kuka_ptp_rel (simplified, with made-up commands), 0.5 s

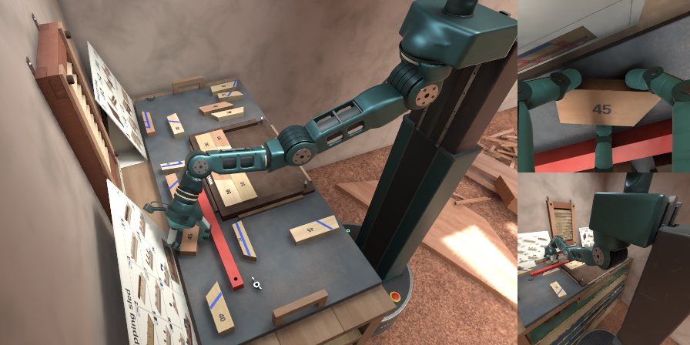R joints 6 61 38 31 -65 130, 733 -16 43, 10 2 -100, -79 -61 -9, 55, tips 0 -35 152, 29 17 151, -34 20 153. Torso joints 637. Base. Camera 752 558 872, -27 -64 -72, -92 38 1

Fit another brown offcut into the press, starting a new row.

PTP_REL {A1 0.01, A2 0.55, A3 4.98, A4 -1.17, A5 -4.76, A6 3.03}
GRIP(40.3)
SET_middle({middle_x -0.7, middle_y 0.8, middle_z 1.0})
